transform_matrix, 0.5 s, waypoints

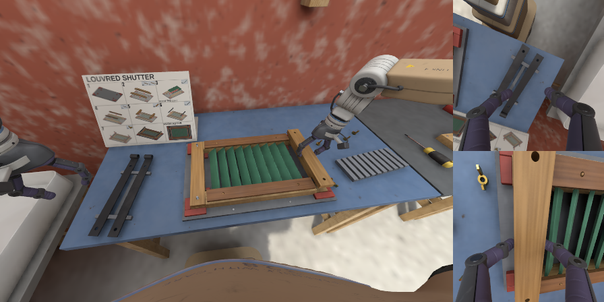R 439 -362 68, -2 18 -98, -2 98 19, 43, tips 0 -30 145, 0 30 146. L 310 365 186, 0 0 -100, -43 90 0, 54, tips 0 36 146, 0 -35 146. Base. Camera 98 -8 527, 64 -7 -76, -10 -99 0
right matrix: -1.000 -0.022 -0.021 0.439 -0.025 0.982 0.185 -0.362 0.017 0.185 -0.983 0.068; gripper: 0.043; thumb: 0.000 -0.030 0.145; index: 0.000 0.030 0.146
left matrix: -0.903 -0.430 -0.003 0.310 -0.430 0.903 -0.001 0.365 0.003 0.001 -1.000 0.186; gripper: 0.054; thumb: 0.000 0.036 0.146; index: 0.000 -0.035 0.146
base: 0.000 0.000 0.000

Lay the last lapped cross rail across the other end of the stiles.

right matrix: -1.000 -0.022 -0.021 0.438 -0.026 0.982 0.185 -0.363 0.017 0.185 -0.983 0.063; gripper: 0.029; thumb: 0.000 -0.005 0.137; index: 0.000 -0.006 0.133
left matrix: -0.903 -0.430 -0.002 0.309 -0.430 0.903 0.000 0.365 0.002 0.001 -1.000 0.186; gripper: 0.055; thumb: 0.000 0.035 0.146
